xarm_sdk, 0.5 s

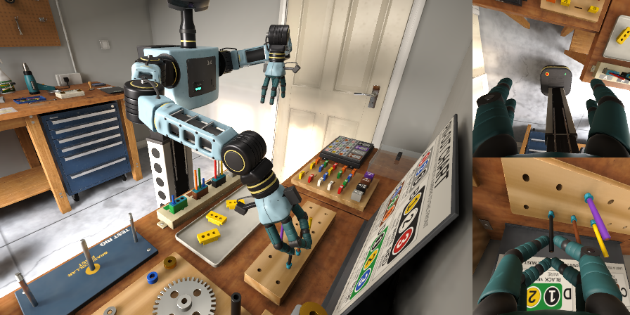R 683 -472 104, 57 5 -82, -9 100 0, 4, tips 19 -10 132, 19 11 132, -19 5 128, -19 -5 127. L 408 68 262, 0 0 -100, 0 -100 0, 112, tips 19 66 131, 19 -66 131, -19 -66 131, -19 66 131. Base. Camera 738 -850 482, -42 78 -46, 88 48 2
right.set_servo_cartesian([683.2, -471.6, 104.1, -180.0, 35.0, -174.7])
right.set_gripper_position(30)
right.move_thumb(18.5, -9.6, 131.8)
right.move_index(18.6, 10.6, 132.0)
right.move_middle(-18.6, 5.5, 127.7)
right.move_ring(-18.6, -5.4, 127.1)
left.set_servo_cartesian([407.6, 68.1, 261.6, -179.9, 0.1, 0.0])
left.set_gripper_position(850)
left.move_thumb(18.5, 66.1, 131.0)
left.move_index(18.6, -66.1, 131.0)
left.move_middle(-18.6, -66.1, 131.0)
left.move_ring(-18.6, 66.1, 131.0)
base.move(0.0, 0.0, 0.0)

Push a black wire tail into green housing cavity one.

right.set_servo_cartesian([683.3, -471.7, 104.0, -180.0, 35.0, -174.7])
right.set_gripper_position(0)
right.move_thumb(18.5, -3.1, 128.5)
right.move_index(18.6, -1.7, 127.0)
right.move_middle(-18.6, -10.8, 114.9)
right.move_ring(-18.6, 11.7, 112.8)
left.set_servo_cartesian([407.5, 68.0, 261.6, -179.9, 0.1, 0.0])
